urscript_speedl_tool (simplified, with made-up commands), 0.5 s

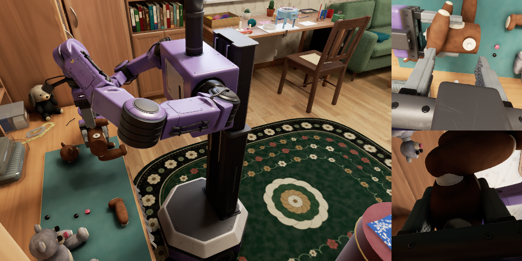R -348 585 703, 42 -1 -91, 91 2 42, 56. L -346 484 699, 0 100 0, 32 0 -95, 58. Base. Camera 757, 0 61 79, 100 0 0

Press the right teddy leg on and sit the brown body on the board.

right: speedl(in_tool([0.000, 0.000, 0.000, 0.00, 0.00, 0.00]), a=5)
right: rq_move(127)
left: speedl(in_tool([-0.002, 0.221, 0.134, 0.00, 0.00, -1.45]), a=5)
left: rq_move(97)
set_base([0.000, 0.000, 0.000])
